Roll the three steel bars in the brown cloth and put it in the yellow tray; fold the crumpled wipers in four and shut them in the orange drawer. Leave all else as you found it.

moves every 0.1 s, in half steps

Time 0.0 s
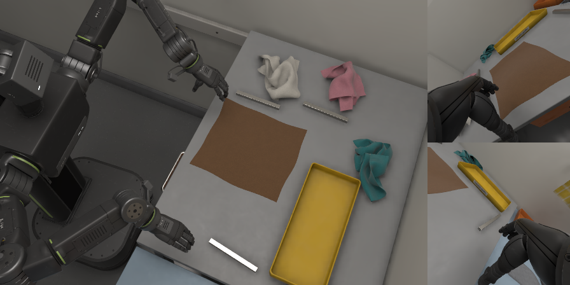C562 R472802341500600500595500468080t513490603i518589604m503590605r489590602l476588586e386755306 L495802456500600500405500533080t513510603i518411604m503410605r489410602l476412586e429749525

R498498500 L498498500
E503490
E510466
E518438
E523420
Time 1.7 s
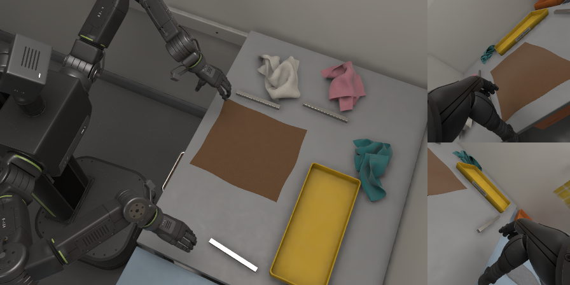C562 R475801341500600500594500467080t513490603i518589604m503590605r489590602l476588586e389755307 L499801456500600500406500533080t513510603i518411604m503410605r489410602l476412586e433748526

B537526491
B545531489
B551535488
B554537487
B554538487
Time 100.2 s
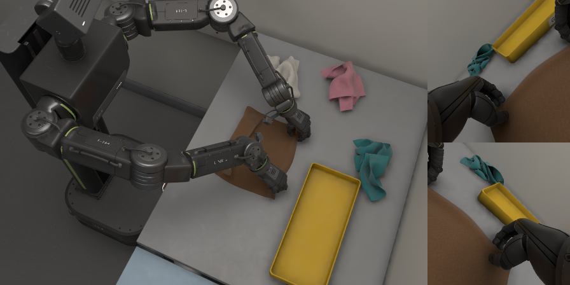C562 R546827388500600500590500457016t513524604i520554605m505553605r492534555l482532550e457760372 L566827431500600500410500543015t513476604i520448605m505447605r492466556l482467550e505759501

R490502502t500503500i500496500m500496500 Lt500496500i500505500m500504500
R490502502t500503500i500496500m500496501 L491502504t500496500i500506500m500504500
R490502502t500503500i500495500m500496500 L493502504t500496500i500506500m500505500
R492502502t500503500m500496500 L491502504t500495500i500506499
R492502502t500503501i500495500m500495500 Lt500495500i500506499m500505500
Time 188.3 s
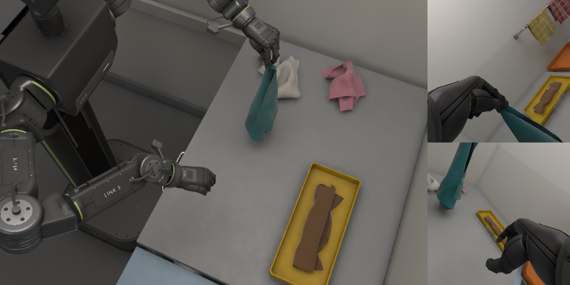C562 R492776368520598508598480503022t513515604i513563605m505537562r491534555l482533550e403715320 L534731432532591473431542559000t515456603i522460605m505461605r492464547l482465543e487709532

R490532544508458475500t500498500i500502500m500500501r500500501l500500501 L467496480500504500500
R490532544508458475500m500500501l500500501 L465496481
R489532543508460477500r500500501 L465496481500504500500
R490530544506460477500 L465494481
R492530544506460477500 L468494482500504500500
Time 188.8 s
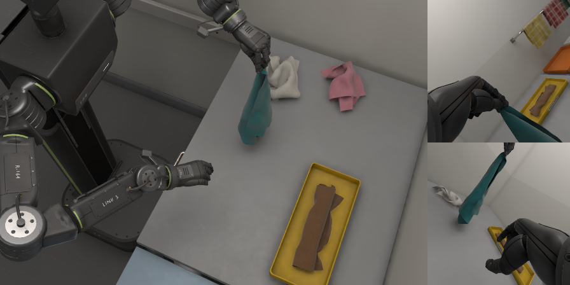C562 R491783377531593519589465528025t513513604i513566605m505536562r492534555l482533550e401724319 L528731428531591472433542561000t515456603i522460605m505461605r492464547l482465543e488708530

R492530544506460477500 L468494482
R491532542506458477500 L468496482500504500500e503486487
R492532544506458476500 L465496481
R491532542506458476500 L465496481498504501500
R490532544506460477500 L465496481
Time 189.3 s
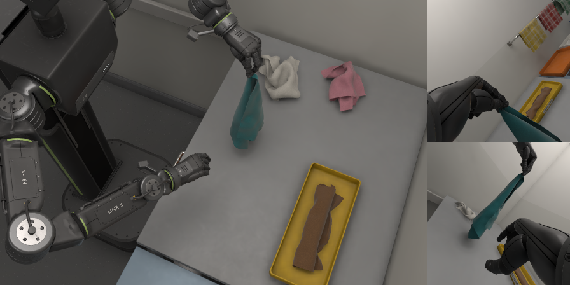C562 R490789386538587532571451550026t513513604i513566605m505536562r492534555l482533550e401734319 L522730424531591471434542562000t515456603i522460605m505461604r492464547l482465543e488705527

R492528538507464479500 L470496483
R493524533505470482500 L475496486500502500500
R494516523504480486500 L483498490
R496510514502488493500 L488498495
hold
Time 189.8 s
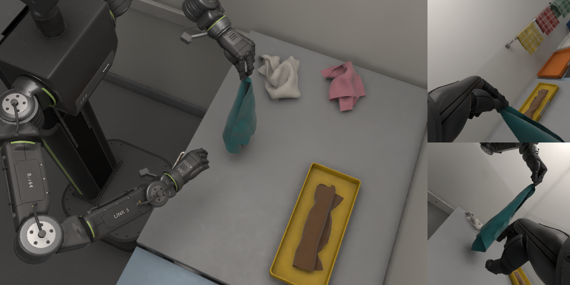C562 R489792391540582541557443559026t513513604i513566605m505536562r492534555l482533550e403741320 L518730422530591471435542563000t515456603i522460605m505461604r492464547l482465543e489704525

hold
hold
hold
hold
hold
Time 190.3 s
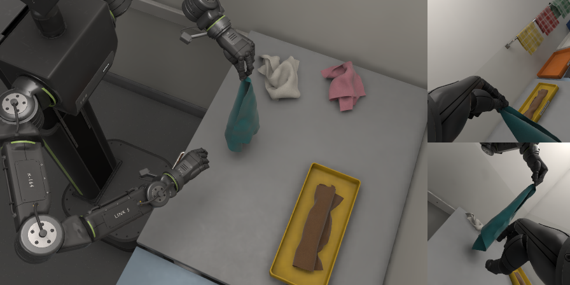C562 R489793391540582541557443559026t513513604i513566605m505536562r492534555l482533550e404741320 L518730422530591471435542563000t515456603i522460605m505461604r492464547l482465543e489704525

hold
hold
hold
hold
hold
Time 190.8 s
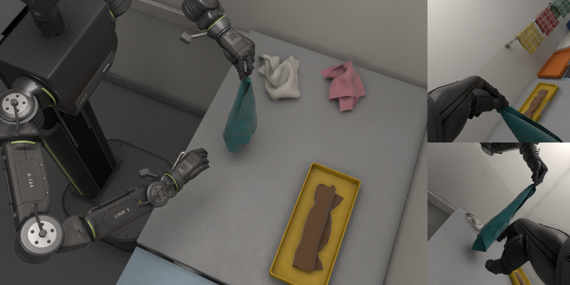C562 R489793391540582541557443559026t513513604i513566605m505536562r492534555l482533550e404741320 L518730422530591471435542563000t515456603i522460605m505461604r492464547l482465543e489704525

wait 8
R502500501505504503500t500499500i500501500
R507502504511506509500t500495500i500505500
R516504506517512516500
R523506506523516523500
R526508505526520526500
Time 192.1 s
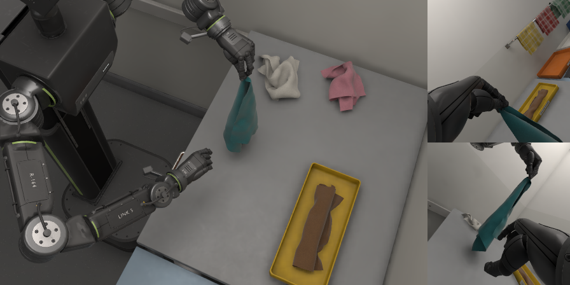C562 R492793392535581546565443550033t513508604i513571605m505536562r492534555l482533550e405742321 L518730422530591471435542563000t515456603i522460605m505461604r492464547l482465543e489704525

R527508507529520529500
R527510507531522529500
R527510507531522529500
R527510507531522529500
R527510507529520529500
